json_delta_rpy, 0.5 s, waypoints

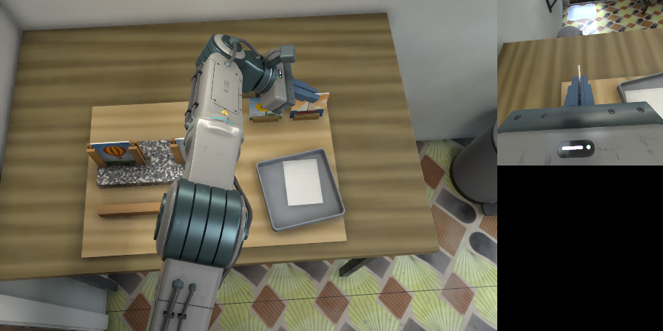R 716 -316 103, 0 -80 -61, -100 0 0, 2. Base. Camera 257 -158 893, 37 -2 -93, -6 -100 0

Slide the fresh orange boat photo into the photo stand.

{"arm": {"position": {"x": 0.0, "y": 0.1, "z": 20.4}, "rotation": {"roll": 0.3, "pitch": -0.2, "yaw": 0.1}, "grip": 0.04}, "base": {"forward": -0.2, "left": 0.0, "turn_left": 0.0}}
